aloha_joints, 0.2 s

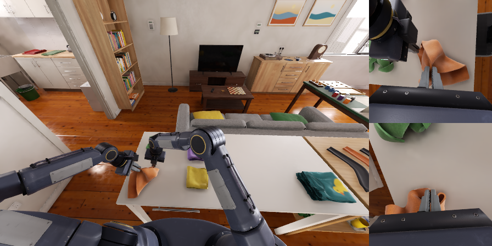R joints -37 72 6 68 -13 46 50, 450 217 894, -4 23 -97, -1 -97 -23, 2. L joints 82 38 77 123 -56 48 -71, 380 278 966, 20 -28 -94, -97 7 -23, 6. Torso joints 574. Base. Camera 57 7 1596, 75 4 -66, 5 -100 0
[1.428, 0.666, 1.346, 2.152, -0.978, 0.832, -1.231, 0.05, -0.646, 1.264, 0.109, 1.189, -0.234, 0.807, 0.865, 0.02, 0.574, 0.000, 0.000, 0.000]

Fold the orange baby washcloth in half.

[1.408, 0.657, 1.359, 2.125, -0.958, 0.885, -1.212, 0.07, -0.663, 1.226, 0.075, 1.226, -0.195, 0.793, 0.986, 0.00, 0.574, 0.000, 0.000, 0.000]
